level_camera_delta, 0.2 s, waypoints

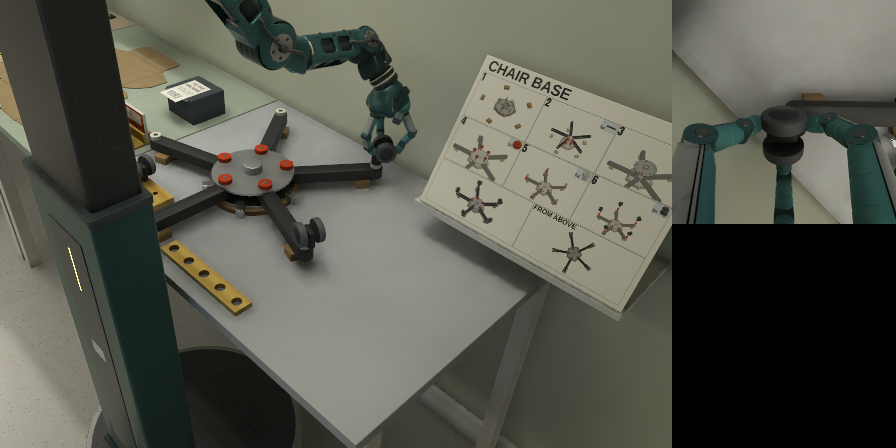R 141 756 1276, 1 100 1, -94 0 35, 47, tips 0 -34 151, 29 17 151, -25 14 150. Base. Camera 1640, 2 61 79, 100 -4 0

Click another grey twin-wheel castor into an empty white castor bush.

R498503499500500501485t500531485i463478477m534480478 B500500500
